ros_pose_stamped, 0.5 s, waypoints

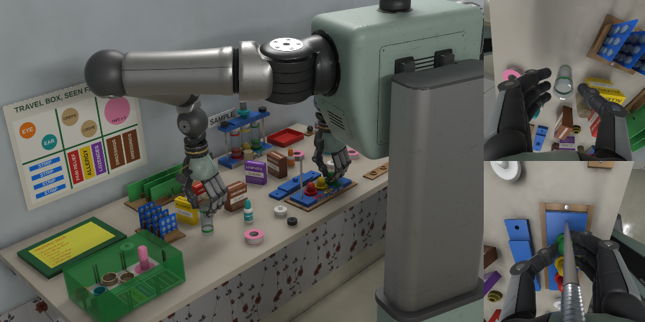R 439 -79 953, 3 -6 -100, -89 -45 0, 18, tips 0 -17 144, 23 13 145, 0 19 146, -23 13 145. L 379 335 992, -3 -2 -100, 82 57 -4, 43, tips 0 31 145, 23 -29 146, 0 -30 146, -23 -29 147. Base. Camera -948 741 1759, 84 -33 -42, -39 -92 -6
right_pose: {position: {x: 0.4392, y: -0.0788, z: 0.9533}, orientation: {x: 0.851, y: -0.525, z: 0.029, w: 0.016}}
right_gripper: {position: 0.0183}
right_thumb: {thumb_x: 0.0000, thumb_y: -0.0173, thumb_z: 0.1442}
right_index: {index_x: 0.0230, index_y: 0.0127, index_z: 0.1446}
right_middle: {middle_x: 0.0000, middle_y: 0.0187, middle_z: 0.1464}
right_ring: {ring_x: -0.0230, ring_y: 0.0127, ring_z: 0.1446}
left_pose: {position: {x: 0.3791, y: 0.3350, z: 0.9916}, orientation: {x: -0.463, y: -0.886, z: 0.019, w: 0.010}}
left_gripper: {position: 0.0431}
left_thumb: {thumb_x: 0.0000, thumb_y: 0.0312, thumb_z: 0.1451}
left_index: {index_x: 0.0230, index_y: -0.0290, index_z: 0.1463}
left_middle: {middle_x: 0.0000, middle_y: -0.0296, middle_z: 0.1465}
left_ring: {ring_x: -0.0230, ring_y: -0.0294, ring_z: 0.1466}
base: {forward: 0.0000, left: 0.0000, turn_left: 0.000}

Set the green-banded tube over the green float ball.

right_pose: {position: {x: 0.4392, y: -0.0788, z: 0.9531}, orientation: {x: 0.850, y: -0.525, z: 0.029, w: 0.017}}
right_gripper: {position: 0.0219}
right_thumb: {thumb_x: 0.0000, thumb_y: -0.0183, thumb_z: 0.1442}
right_index: {index_x: 0.0230, index_y: 0.0142, index_z: 0.1446}
right_middle: {middle_x: 0.0000, middle_y: 0.0208, middle_z: 0.1466}
right_ring: {ring_x: -0.0230, ring_y: 0.0142, ring_z: 0.1446}
left_pose: {position: {x: 0.3790, y: 0.3351, z: 0.9918}, orientation: {x: -0.463, y: -0.886, z: 0.019, w: 0.010}}
left_gripper: {position: 0.0255}
left_thumb: {thumb_x: 0.0000, thumb_y: 0.0221, thumb_z: 0.1451}
left_index: {index_x: 0.0230, index_y: -0.0194, index_z: 0.1463}
left_middle: {middle_x: 0.0000, middle_y: -0.0215, middle_z: 0.1465}
left_ring: {ring_x: -0.0230, ring_y: -0.0190, ring_z: 0.1466}
base: {forward: 0.0001, left: 0.0000, turn_left: 0.000}
